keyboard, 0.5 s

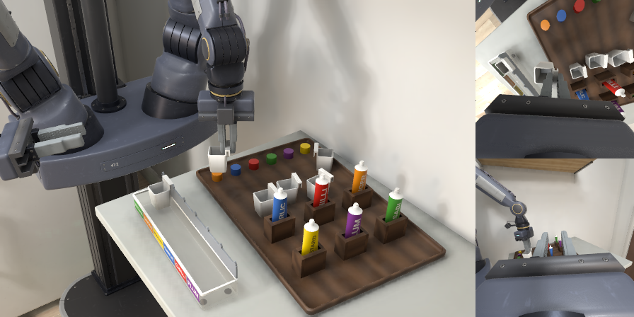R -271 465 778, 98 -15 15, 15 0 -99, 26. L -30 623 989, 0 100 0, 100 0 -4, 9. Base. Camera 782, -1 55 83, 100 2 0

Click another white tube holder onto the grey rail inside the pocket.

R> a1 L> a95 f2 s47 q29 x9
